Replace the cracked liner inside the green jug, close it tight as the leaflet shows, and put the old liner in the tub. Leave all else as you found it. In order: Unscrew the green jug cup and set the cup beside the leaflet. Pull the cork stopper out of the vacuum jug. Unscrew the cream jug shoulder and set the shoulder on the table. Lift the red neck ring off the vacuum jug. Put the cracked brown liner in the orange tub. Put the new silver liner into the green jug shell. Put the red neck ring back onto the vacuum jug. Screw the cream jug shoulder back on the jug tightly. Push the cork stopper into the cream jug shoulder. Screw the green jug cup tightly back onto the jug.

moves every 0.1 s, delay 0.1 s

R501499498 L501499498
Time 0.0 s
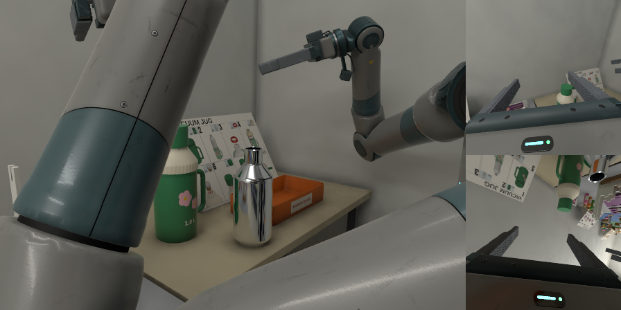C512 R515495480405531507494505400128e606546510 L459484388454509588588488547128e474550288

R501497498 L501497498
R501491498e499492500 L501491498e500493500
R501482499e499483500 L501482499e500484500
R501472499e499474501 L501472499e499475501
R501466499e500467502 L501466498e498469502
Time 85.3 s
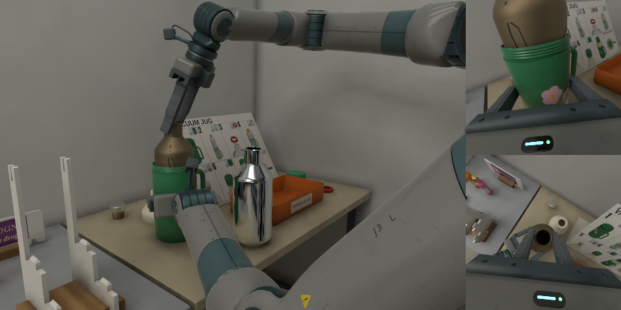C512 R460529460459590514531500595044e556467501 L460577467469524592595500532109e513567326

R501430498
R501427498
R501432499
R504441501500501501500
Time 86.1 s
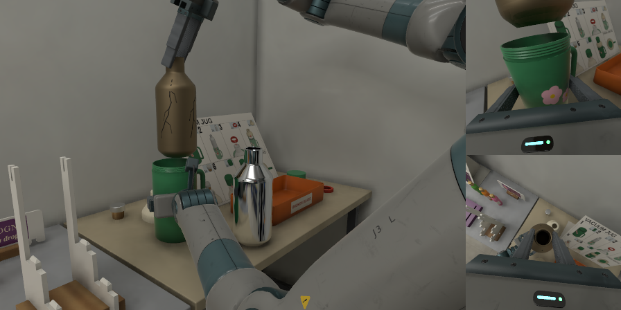C512 R463493462459590514533500594044e560450499 L460577467469524592595500532109e513567326

R559498539500511500500
R561509538500512500500
R561520536500513499500
R560527533500513499500
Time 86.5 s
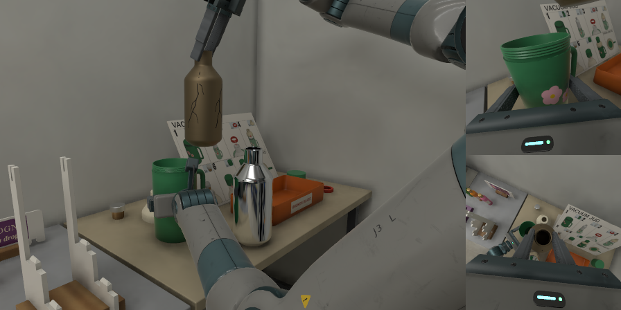C512 R480490475460590519543500590044e576451506 L460577467469524592595500532109e513567326

R558534531500514499500
R556539529500513499500
R554544527500513499500e550529513
R552547525500512500500e551529510
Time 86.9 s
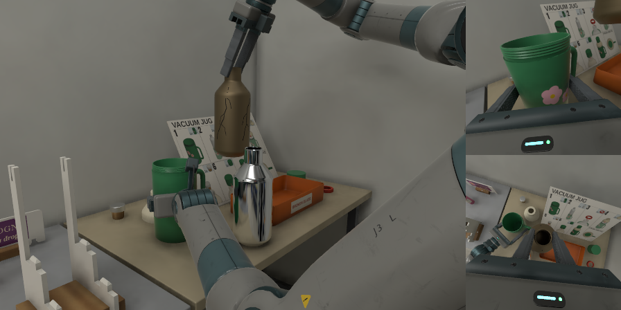C512 R498500486463590525556500583044e593459513 L460577467469524592595500532109e513567326

R548550522500511500500
R544549520499510499500
R535542515499507499500
R527532511500505499500
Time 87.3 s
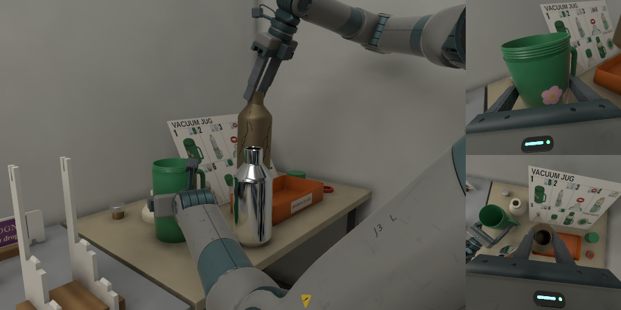C512 R514516494466589529566500575044e609469516 L460577467469524592595500532109e513567326

R516519506
hold
hold
hold
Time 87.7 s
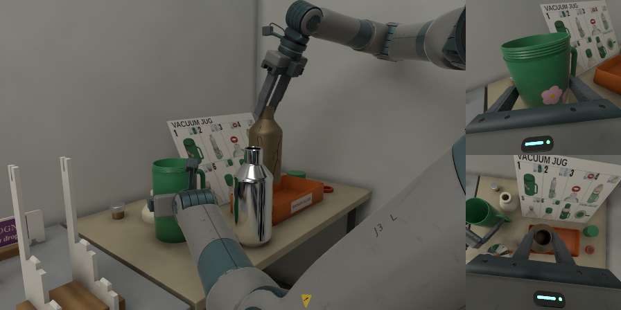C512 R520525497468590531569500573044e616473516 L460577467469524592595500532109e513567326

hold
R501508498
R502518498
R502533498
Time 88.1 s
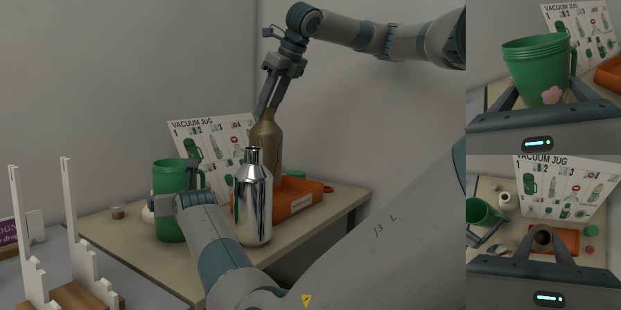C512 R520526497468590531569500572044e616474516 L460577467469524592595500532109e513567326

R502541498
R501540498
R501534498499500499500
R501524498
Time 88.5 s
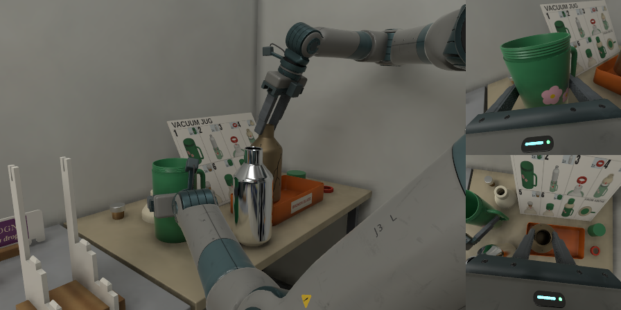C512 R520539497468590531569500572044e617477516 L460577467469524592595500532109e513567326

R501517498
R501509498
hold
hold
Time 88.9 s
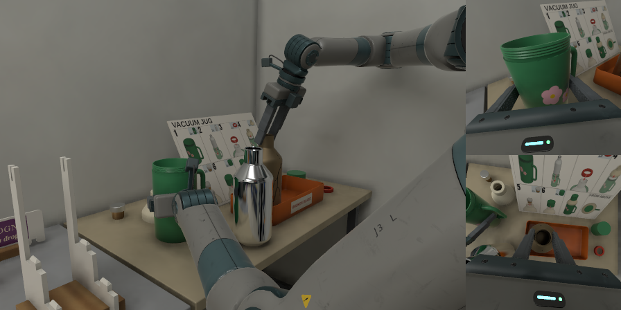C512 R520545497469590530569500572044e616479517 L460577467469524592595500532109e513567326

hold
R501501499500500500520
hold
hold
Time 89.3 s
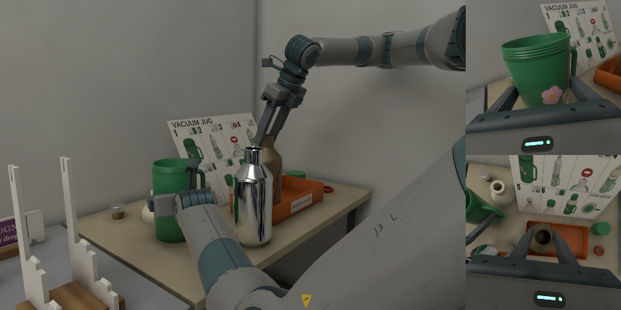C512 R521545497469590530569500572064e616479517 L460577467469524592595500532109e513567326

hold
R500496498
R500488498
R500478498
R499469494500497500500e501490500
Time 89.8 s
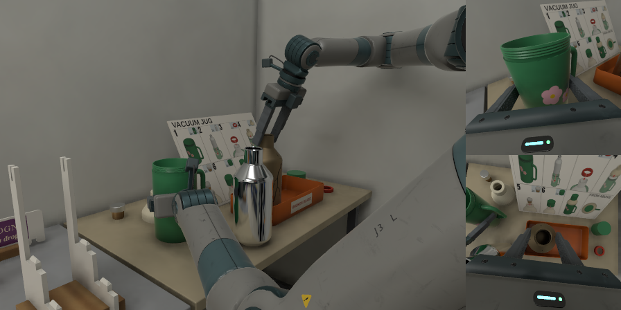C512 R520545497469590530569500572064e616479516 L460577467469524592595500532109e513567326

R497466488500491500503
R492467473500481500500
R488473458500470500503
R484479445500460500500
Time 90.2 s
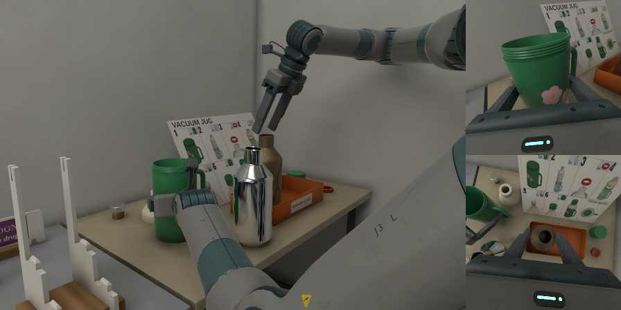C512 R520535494466590527563500578067e617476516 L460577467469524592595500532109e513567326

R483486437500453500503
R483491434500449501500e487492499
R484496432500448501500e483494500
R484500433499451501500e477493500
